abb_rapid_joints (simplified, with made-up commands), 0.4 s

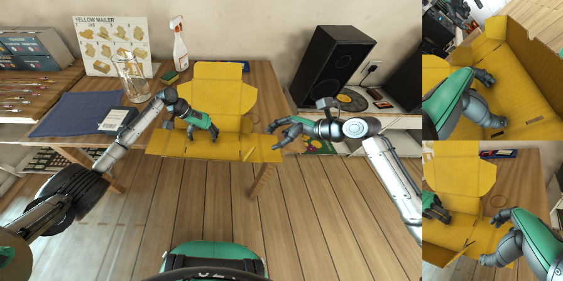R joints 12 39 -4 114 62 -67 37, 487 -187 846, -10 65 -75, 99 -3 -15, 68, tips 15 5 124, 24 88 125, 6 88 125, -10 40 66, -21 39 59. L joints 48 19 -36 74 69 -81 -62, 538 62 767, 1 -1 -100, -2 100 -1, 75, tips 15 0 124, 24 -91 126, 6 -89 125, -10 -40 59, -21 -40 53. Torso joints 219. Base. Head 3 43. Camera 144 4 1261, 61 4 -79, 5 -100 -1
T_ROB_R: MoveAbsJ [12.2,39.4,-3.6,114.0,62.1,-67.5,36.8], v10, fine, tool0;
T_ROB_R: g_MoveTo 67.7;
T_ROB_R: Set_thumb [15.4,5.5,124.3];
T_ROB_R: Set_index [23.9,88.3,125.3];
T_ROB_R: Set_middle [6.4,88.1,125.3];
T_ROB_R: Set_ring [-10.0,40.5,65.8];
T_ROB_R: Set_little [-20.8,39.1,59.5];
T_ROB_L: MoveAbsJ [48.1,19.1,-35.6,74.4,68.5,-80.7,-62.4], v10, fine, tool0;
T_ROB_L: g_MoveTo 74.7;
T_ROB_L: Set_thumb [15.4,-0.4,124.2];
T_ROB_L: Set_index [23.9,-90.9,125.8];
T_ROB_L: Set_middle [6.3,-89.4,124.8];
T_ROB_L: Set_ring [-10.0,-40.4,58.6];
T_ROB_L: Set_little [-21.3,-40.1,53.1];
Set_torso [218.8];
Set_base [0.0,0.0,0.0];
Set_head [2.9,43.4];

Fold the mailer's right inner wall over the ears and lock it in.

T_ROB_R: MoveAbsJ [-16.3,34.3,14.8,117.7,73.4,-44.3,10.3], v300, fine, tool0;
T_ROB_R: g_MoveTo 67.5;
T_ROB_R: Set_thumb [15.2,5.3,124.3];
T_ROB_R: Set_index [23.9,88.5,125.2];
T_ROB_R: Set_middle [6.4,87.5,125.3];
T_ROB_R: Set_ring [-10.2,39.8,66.4];
T_ROB_R: Set_little [-20.4,39.1,59.7];
T_ROB_L: MoveAbsJ [47.6,18.8,-36.1,72.8,68.0,-79.9,-63.4], v30, fine, tool0;
T_ROB_L: g_MoveTo 72.3;
T_ROB_L: Set_thumb [15.4,-4.4,125.2];
T_ROB_L: Set_index [22.9,-90.9,125.8];
T_ROB_L: Set_middle [6.3,-91.4,125.8];
T_ROB_L: Set_ring [-9.6,-41.0,61.8];
T_ROB_L: Set_little [-21.5,-39.5,56.8];
Set_base [0.1,0.0,0.0];
